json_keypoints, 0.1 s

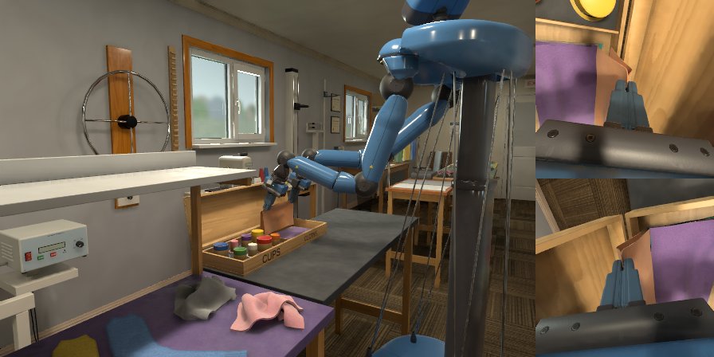R 574 234 150, 41 9 -91, -88 -21 -42, 2. L 529 430 150, 41 10 -91, 88 21 42, 2. Base. Camera -563 1421 441, 73 -67 -12, -67 -74 -1
{"right": {"points": [525.0, 223.1, 258.9, 583.9, 236.8, 154.7, 564.1, 232.2, 145.2]}, "left": {"points": [479.9, 418.2, 259.2, 538.9, 432.3, 155.0, 519.1, 427.7, 145.6]}, "base": [0.0, 0.0, 0.000]}

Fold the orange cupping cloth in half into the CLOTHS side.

{"right": {"points": [527.2, 224.2, 253.5, 585.1, 237.5, 148.8, 567.5, 233.4, 140.4]}, "left": {"points": [480.6, 418.8, 253.7, 538.7, 432.9, 149.1, 521.1, 428.8, 140.7]}, "base": [0.0, -0.2, 0.000]}
